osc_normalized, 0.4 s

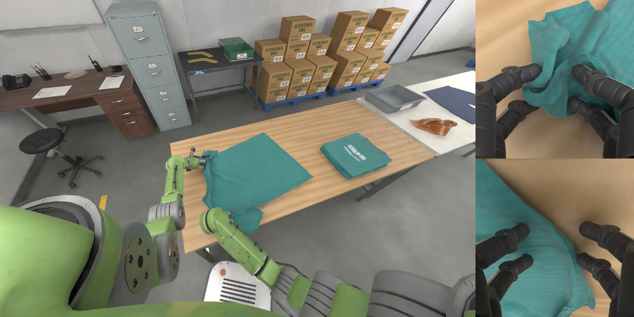R 329 135 825, 27 3 -96, -49 86 -11, 48, tips 18 -32 146, 18 32 146, -18 31 147, -18 -32 146. L 664 354 831, 67 -14 -73, -21 -98 0, 28, tips 18 23 146, 18 -20 145, -18 -20 145, -18 22 145. Base. Head 10 52. Camera 107 15 1639, 61 11 -79, 17 -98 0

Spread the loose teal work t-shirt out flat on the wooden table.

[-0.005, 0.010, 0.006, 0.000, 0.000, 0.000, 0.24, 0.000, -0.006, 0.000, 0.000, 0.000, 0.000, 0.000, 0.007, -0.005, 0.000, 0.000, 0.000, -0.014, 0.011, 0.012, 0.000, 0.000, 0.000, 0.54, 0.000, 0.006, 0.001, 0.000, -0.007, 0.004, 0.000, -0.013, 0.007, 0.000, 0.006, 0.004, 0.000, 0.000, 0.000, 0.000, 0.000]
